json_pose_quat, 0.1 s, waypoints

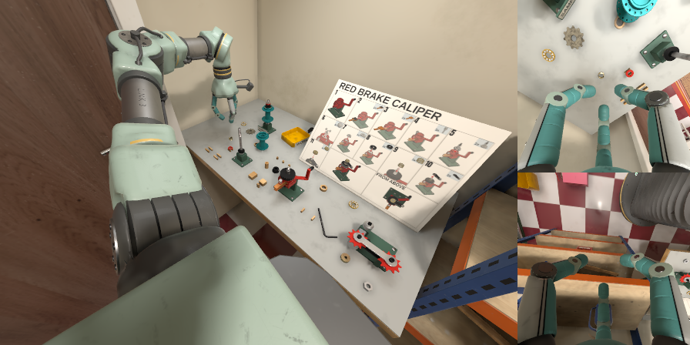R 328 -360 235, 0 0 -100, 26 96 0, 55, tips 0 -35 147, 30 18 147, -31 18 147. L 362 694 117, 0 0 -100, -9 -100 0, 32, tips 0 27 146, 20 -11 147, -19 -11 147. Base. Head 55 46. Camera 70 67 504, 40 57 -72, 82 -57 0
{"right": {"position": [0.328, -0.360, 0.235], "rotation": [0.001, 0.132, 0.991, -0.001], "gripper": 0.055, "thumb": [0.000, -0.035, 0.147], "index": [0.030, 0.018, 0.147], "middle": [-0.031, 0.018, 0.147]}, "left": {"position": [0.362, 0.694, 0.117], "rotation": [0.002, 0.999, -0.046, -0.001], "gripper": 0.032, "thumb": [0.000, 0.027, 0.146], "index": [0.020, -0.011, 0.147], "middle": [-0.019, -0.011, 0.147]}, "base": [0.000, 0.000, 0.000], "head": [0.960, 0.800]}

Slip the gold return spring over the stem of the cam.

{"right": {"rotation": [-0.001, 0.131, 0.991, -0.003], "gripper": 0.054, "index": [0.030, 0.019, 0.147], "middle": [-0.031, 0.018, 0.146]}, "left": {"position": [0.363, 0.702, 0.052], "rotation": [-0.001, 0.999, -0.044, 0.002], "gripper": 0.014, "thumb": [0.000, 0.017, 0.143], "index": [0.008, -0.005, 0.141], "middle": [-0.008, -0.005, 0.141]}, "head": [0.957, 0.800]}
